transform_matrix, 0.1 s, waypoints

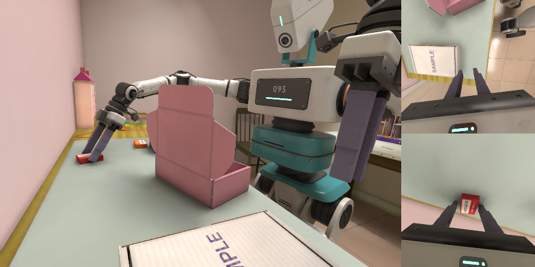R 688 -336 829, 52 8 -85, -16 99 0, 67. L 438 330 972, 17 0 -98, -98 0 -17, 32. Base. Camera 767 433 1072, -56 -80 -21, -82 56 6
right matrix: -0.840 -0.160 0.519 0.688 -0.136 0.987 0.084 -0.336 -0.525 0.000 -0.851 0.829; gripper: 0.067
left matrix: 0.001 -0.985 0.173 0.438 -1.000 0.000 0.004 0.330 -0.004 -0.173 -0.985 0.972; gripper: 0.032
base: 0.000 0.000 0.000

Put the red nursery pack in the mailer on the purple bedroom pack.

right matrix: -0.836 -0.158 0.525 0.688 -0.137 0.987 0.080 -0.336 -0.531 -0.005 -0.847 0.827; gripper: 0.044
left matrix: 0.001 -0.985 0.173 0.438 -1.000 0.000 0.004 0.331 -0.003 -0.173 -0.985 0.971
